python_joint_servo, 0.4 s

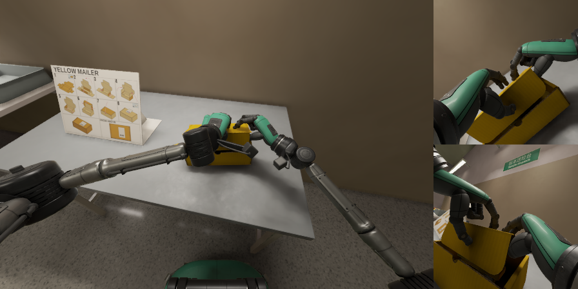R joints 16 36 -20 109 108 -17 -49, 551 -76 922, 46 74 -50, 59 17 79, 3, tips 11 37 123, 24 54 124, 4 55 124, -10 43 56, -22 42 51. L joints 66 32 -74 122 6 -77 70, 518 -23 925, 43 -11 -90, -87 22 -44, 49, tips 17 -17 124, 23 -82 125, 6 -81 124, -10 -42 60, -22 -41 55. Torso joints 218. Base. Head 0 38. Camera 153 0 1267, 68 0 -73, 0 -100 0
right.servo_j([0.282, 0.623, -0.355, 1.897, 1.885, -0.302, -0.847])
right.gripper.move(0.003)
right.move_thumb(0.011, 0.037, 0.123)
right.move_index(0.024, 0.054, 0.124)
right.move_middle(0.004, 0.055, 0.124)
right.move_ring(-0.010, 0.043, 0.056)
right.move_little(-0.022, 0.042, 0.051)
left.servo_j([1.152, 0.562, -1.287, 2.122, 0.109, -1.340, 1.216])
left.gripper.move(0.049)
left.move_thumb(0.017, -0.017, 0.124)
left.move_index(0.023, -0.082, 0.125)
left.move_middle(0.006, -0.081, 0.124)
left.move_ring(-0.010, -0.042, 0.060)
left.move_little(-0.022, -0.041, 0.055)
torso.move(0.218)
base.move(0.000, 0.000, 0.000)
head.move(0.001, 0.664)

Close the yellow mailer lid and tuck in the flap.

right.servo_j([0.282, 0.630, -0.357, 1.901, 1.884, -0.301, -0.839])
right.gripper.move(0.000)
right.move_thumb(0.019, 0.067, 0.108)
right.move_index(0.021, 0.044, 0.120)
right.move_middle(0.005, 0.041, 0.116)
right.move_ring(-0.010, 0.044, 0.056)
left.servo_j([1.147, 0.563, -1.292, 2.106, 0.095, -1.324, 1.218])
left.gripper.move(0.048)
left.move_thumb(0.015, -0.018, 0.124)
left.move_index(0.024, -0.082, 0.125)
